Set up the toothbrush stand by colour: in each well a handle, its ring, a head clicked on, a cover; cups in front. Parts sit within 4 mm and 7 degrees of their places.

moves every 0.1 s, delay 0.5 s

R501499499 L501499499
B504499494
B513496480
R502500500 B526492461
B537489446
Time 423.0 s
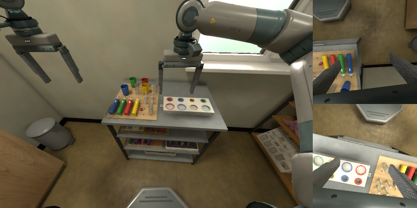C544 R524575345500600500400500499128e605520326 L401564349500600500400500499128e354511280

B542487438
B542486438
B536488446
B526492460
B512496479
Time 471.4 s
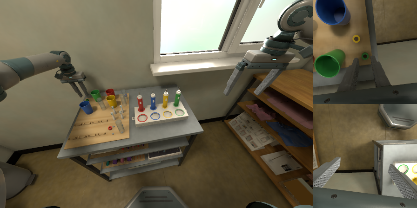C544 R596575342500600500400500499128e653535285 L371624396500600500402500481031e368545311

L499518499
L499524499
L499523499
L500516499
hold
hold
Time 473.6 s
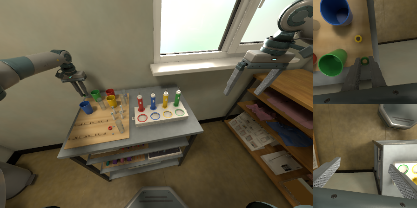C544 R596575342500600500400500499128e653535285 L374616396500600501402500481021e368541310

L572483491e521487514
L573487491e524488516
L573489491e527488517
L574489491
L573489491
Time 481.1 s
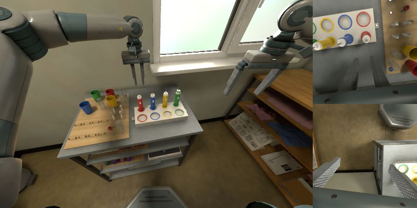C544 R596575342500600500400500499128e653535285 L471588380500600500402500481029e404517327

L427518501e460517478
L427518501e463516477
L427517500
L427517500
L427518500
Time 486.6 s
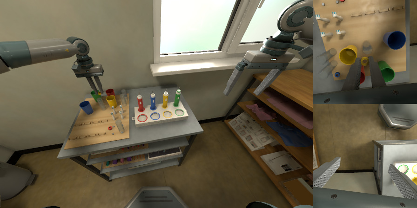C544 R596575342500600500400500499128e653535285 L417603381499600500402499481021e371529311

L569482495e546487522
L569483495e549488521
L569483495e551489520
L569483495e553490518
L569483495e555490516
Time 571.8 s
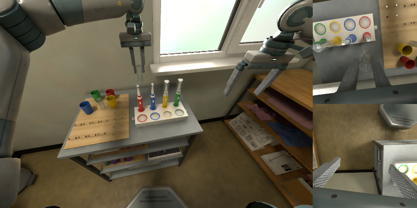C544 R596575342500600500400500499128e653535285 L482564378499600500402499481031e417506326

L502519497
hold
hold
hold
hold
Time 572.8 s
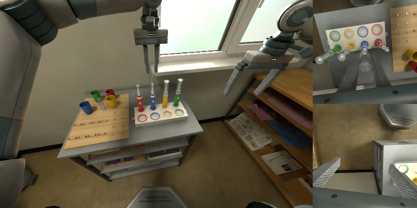C544 R596575342500600500400500499128e653535285 L495563371500600500402500481031e423506327

L499542498
L499541498
L499534498
L499527499
L499522499
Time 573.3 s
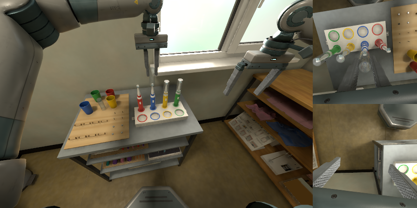C544 R596575342500600500400500499128e653535285 L495571371500600500402500481031e422509328

L499518499
L499512498
hold
L499501499
hold
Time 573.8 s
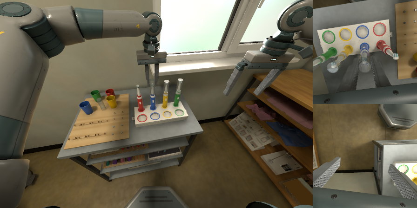C544 R596575342500600500400500499128e653535285 L495585371500600500402500481031e420516331

hold
L499500499500500500511
hold
hold
hold
L499492499
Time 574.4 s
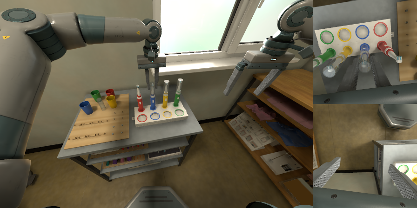C544 R596575342500600500400500499128e653535285 L495588371500600500402500481031e420517332

L499479499
L497462499501503500500e504481493
L494446499500506500500
L484439499500510500500
L469442500500514500500
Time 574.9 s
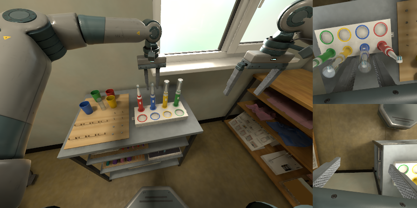C544 R596575342500600500400500499128e653535285 L495588371500600500402500481042e420517332

L452459500500515500500
L438482501500515500500e455500487
L431504501500514500500e447511487
L429520501500513500500e445518487
L431529501500511500500
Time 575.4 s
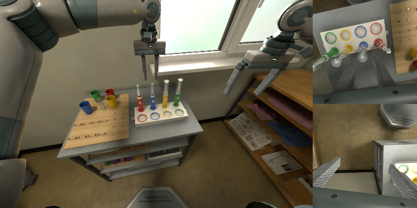C544 R596575342500600500400500499128e652535285 L489566372500600500400500493042e418508328

L433533501500510500500
L433534501500510501500
L433535500500510501500
L433535501500510501500e457526481
L434535501500509500500e459525479
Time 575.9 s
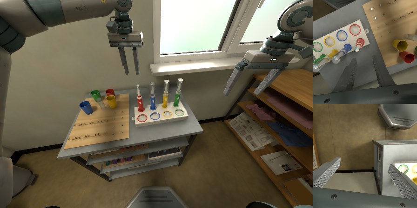C544 R596575342500600500400500499128e653535285 L465569372500600500401500510042e397512321

L435536501500510500500
L435538500500510500500
L438540501500510500500
L442544501500510500500
L453543500500509501500
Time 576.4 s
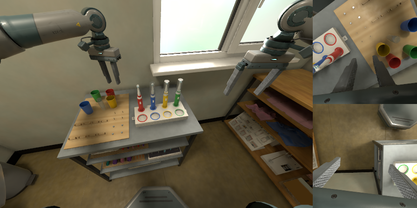C544 R596575342500600500400500499128e653535285 L438583373500600501403500524042e377523314

L469539500500506501500e488519492
L485529499
hold
hold
hold
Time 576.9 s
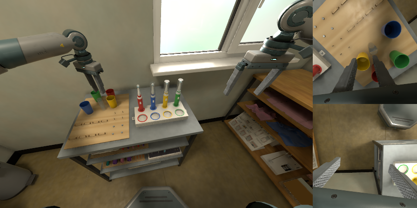C544 R596575342500600500400500499128e653535285 L413600374501600500407501538042e363535305

L500499499
L500499499500501500500
hold
hold
hold
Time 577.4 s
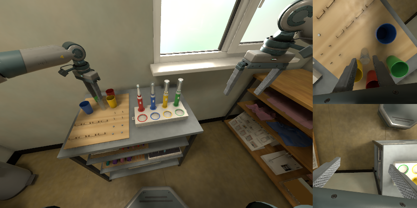C544 R596575342500600500400500499128e653535285 L410608374500600500408500540042e362538304

hold
hold
hold
L501499500
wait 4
L500512499
L500525499
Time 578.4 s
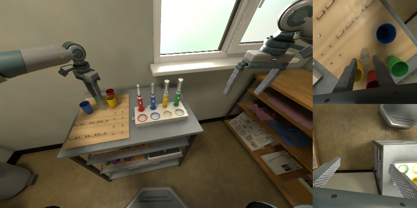C544 R596575342500600500400500499128e653535285 L410608374500600500409500541042e362538304

L500533499
L500531499
L500521499
L500511499
hold
L500500499
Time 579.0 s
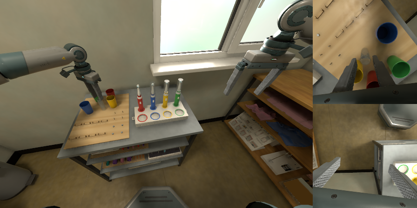C544 R596575342500600500400500499128e653535285 L410612375500600500409500541042e362541305

L500499499501500500485
hold
hold
hold
L500497499
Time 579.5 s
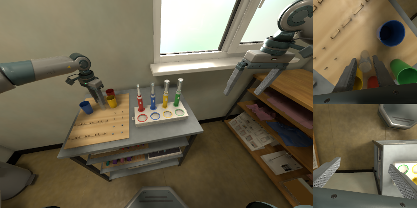C544 R596575342500600500400500499128e653535285 L410620375500600500409500541042e362543305

L500487499500499500494
L501473499
L505454499500498500500e505477501
L510441498500497500500
L518433497500497500500
L526432496499496500500
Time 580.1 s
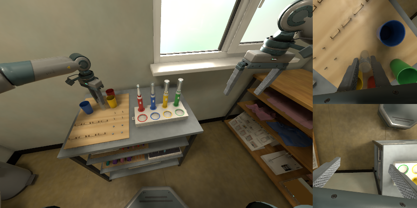C544 R596575342500600500400500499128e653535285 L410619375500600500409500541031e361543305

L535436495499496500500
L542441495499496500500
L550447494500497500500e530469517
L555452493500497500500e535468519
L560457492500497500500e539469520
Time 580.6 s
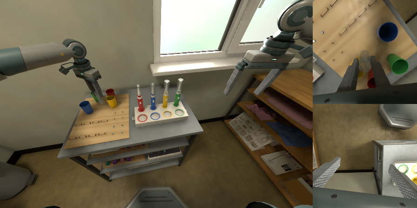C544 R596575342500600500400500499128e653535285 L414599374500600501408500538031e364533305

L563462492500496500500e542473521
L564465493e544475520
L565466493500497499500e546475519
L566468492500497499500
L566471492500496499500
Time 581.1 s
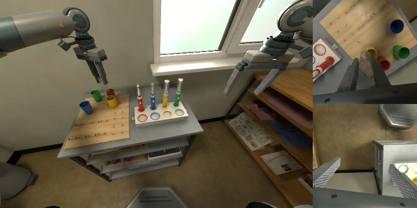C544 R596575342500600500400500499128e653535285 L433577372500600500406500533031e376520312

L560480492500496500500
L551491493500496500500
L533505495
L517514497
L505514498e502505503
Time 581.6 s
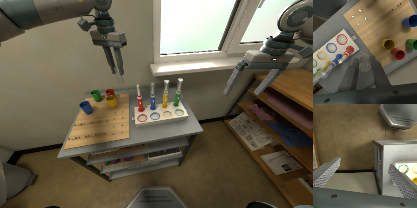C544 R596575342500600500400500499128e653535285 L459563370500600500404500529031e395509319

hold
hold
hold
hold
hold
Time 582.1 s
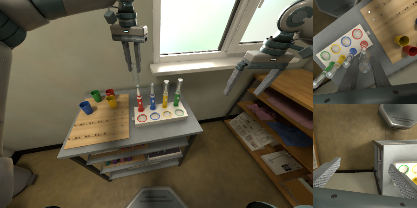C544 R596575342500600500400500499128e653535285 L476562368499600500403499525031e405508323

hold
hold
L498499499
L497499499
hold
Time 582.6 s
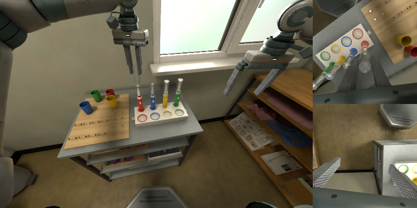C544 R596575342500600500400500499128e653535285 L476563368500600500403500525031e405507323

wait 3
L501506499
L501514498
L501527498
L500537498
L499542499
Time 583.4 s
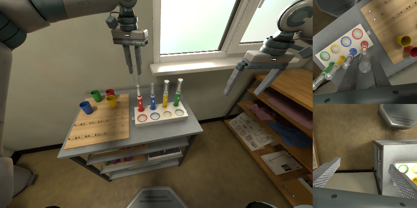C544 R596575342500600500400500499128e653535285 L476563368500600500403500525031e404508323

L499542499
L499535499e497517506
L499528498
L499521499
L499518498
